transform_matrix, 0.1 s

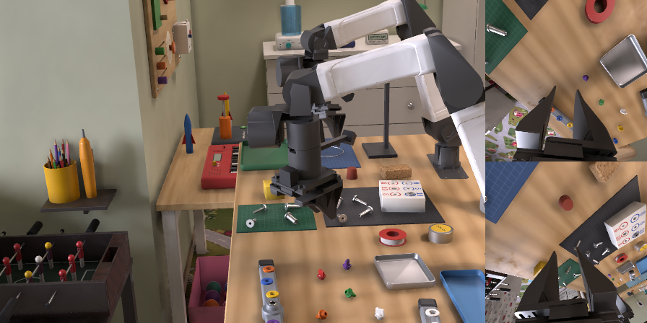R 363 -193 106, -7 29 -95, -88 44 20, 36. L 393 227 104, -3 -8 -100, -68 73 -4, 36. Camera 428 1352 580, 9 -94 -32, -100 -8 -5
right matrix: -0.477 -0.876 -0.070 0.363 -0.849 0.438 0.295 -0.193 -0.228 0.200 -0.953 0.106; gripper: 0.036
left matrix: -0.732 -0.681 -0.028 0.393 -0.677 0.731 -0.085 0.227 0.078 -0.043 -0.996 0.104; gripper: 0.036

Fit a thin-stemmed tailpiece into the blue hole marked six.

right matrix: -0.357 -0.929 -0.097 0.357 -0.896 0.311 0.318 -0.172 -0.265 0.200 -0.943 0.102
left matrix: -0.718 -0.696 0.026 0.415 -0.697 0.717 -0.025 0.254 -0.001 -0.036 -0.999 0.104; gripper: 0.035
